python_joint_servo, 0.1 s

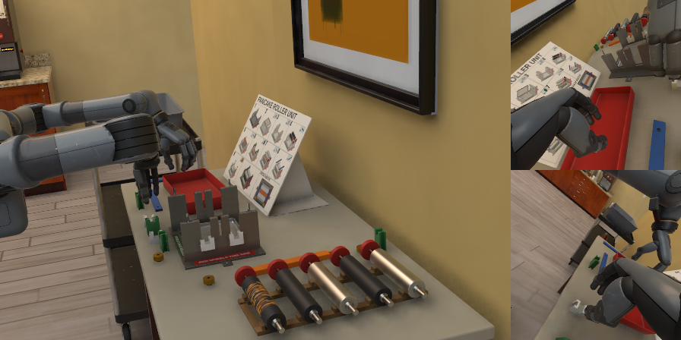R joints 91 49 -89 123 81 -38 17, 439 101 84, 0 -1 -100, 18 98 -1, 30, tips 16 24 123, 26 70 125, 6 70 125, -15 71 121. L joints 37 78 -31 112 91 -59 -8, 579 259 104, 0 -1 -100, -70 72 -1, 30, tips 17 -24 123, 26 -70 125, 6 -70 125, -15 -71 121. Torso joints 610. Base. Camera 141 -1558 666, 34 89 -31, 92 -38 -8
right.servo_j([1.593, 0.857, -1.545, 2.141, 1.418, -0.670, 0.299])
right.gripper.move(0.030)
right.move_thumb(0.016, 0.024, 0.123)
right.move_index(0.026, 0.070, 0.125)
right.move_middle(0.006, 0.070, 0.125)
right.move_ring(-0.015, 0.071, 0.121)
left.servo_j([0.647, 1.359, -0.546, 1.951, 1.588, -1.035, -0.144])
left.gripper.move(0.030)
left.move_thumb(0.017, -0.024, 0.123)
left.move_index(0.026, -0.070, 0.125)
left.move_middle(0.006, -0.070, 0.125)
left.move_ring(-0.015, -0.071, 0.121)
torso.move(0.610)
base.move(0.000, 0.000, 0.000)

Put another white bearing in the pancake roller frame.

right.servo_j([1.538, 0.835, -1.586, 2.129, 1.313, -0.636, 0.328])
right.move_middle(0.006, 0.069, 0.125)
right.move_ring(-0.015, 0.071, 0.120)
left.servo_j([0.645, 1.361, -0.546, 1.952, 1.589, -1.034, -0.146])
left.move_thumb(0.017, -0.023, 0.123)
left.move_index(0.026, -0.069, 0.125)
left.move_ring(-0.015, -0.070, 0.121)
